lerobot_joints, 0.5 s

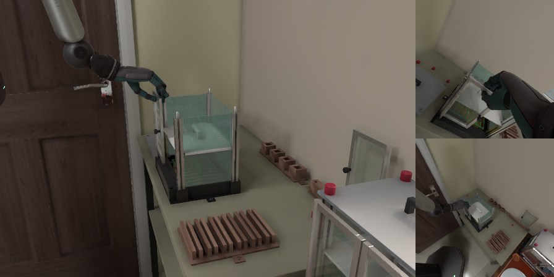R joints -25 39 -17 129 1 -45 15, 538 73 242, 38 5 -92, 92 2 38, 0, tips 18 57 117, 21 70 126, 3 69 125, -12 73 122, -28 89 109. Torso joints 838. Base. Camera 397 -945 506, 27 90 -35, 96 -29 -1
{"j1.pos": -24.7, "j2.pos": 39.3, "j3.pos": -17.4, "j4.pos": 128.6, "j5.pos": 1.4, "j6.pos": -45.4, "j7.pos": 14.5, "grip.pos": 0, "thumb_x.pos": 18.1, "thumb_y.pos": 56.7, "thumb_z.pos": 117.5, "index_x.pos": 21.0, "index_y.pos": 70.4, "index_z.pos": 126.2, "middle_x.pos": 3.3, "middle_y.pos": 69.1, "middle_z.pos": 125.3, "ring_x.pos": -12.3, "ring_y.pos": 72.6, "ring_z.pos": 121.9, "little_x.pos": -27.8, "little_y.pos": 89.3, "little_z.pos": 108.8, "t1.pos": 837.9, "forward.pos": 0.0, "left.pos": 0.0, "turn_left.pos": 0.0}

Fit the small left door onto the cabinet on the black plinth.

{"j1.pos": -24.3, "j2.pos": 42.2, "j3.pos": -16.9, "j4.pos": 128.0, "j5.pos": 1.7, "j6.pos": -47.7, "j7.pos": 14.9, "grip.pos": 0, "thumb_x.pos": 19.5, "thumb_y.pos": 72.5, "thumb_z.pos": 107.3, "index_x.pos": 20.7, "index_y.pos": 59.5, "index_z.pos": 124.0, "middle_x.pos": 3.5, "middle_y.pos": 65.9, "middle_z.pos": 124.3, "ring_x.pos": -12.3, "ring_y.pos": 72.1, "ring_z.pos": 121.8, "little_x.pos": -27.7, "little_y.pos": 89.1, "little_z.pos": 108.8, "t1.pos": 837.9, "forward.pos": -0.1, "left.pos": 0.0, "turn_left.pos": 0.0}
